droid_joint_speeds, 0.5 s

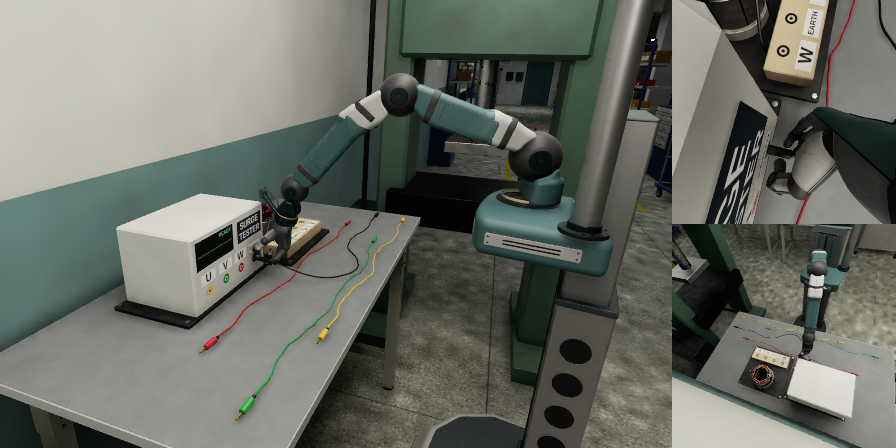R joints -18 62 77 23 127, 698 221 54, 41 63 -66, -8 -69 -72, 11, tips 17 29 106, 17 66 107, 6 43 73. Torso joints 707. Base. Camera -16 1090 572, 45 -83 -34, -87 -49 2

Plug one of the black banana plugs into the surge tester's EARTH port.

[0.03, -0.13, 0.17, -0.04, -0.02, 0.89, 0.000, 0.000, 0.000, 0.000, 0.000, 0.000, -0.002, 0.000, 0.001, 0.000, 0.000, 0.000, 0.002]
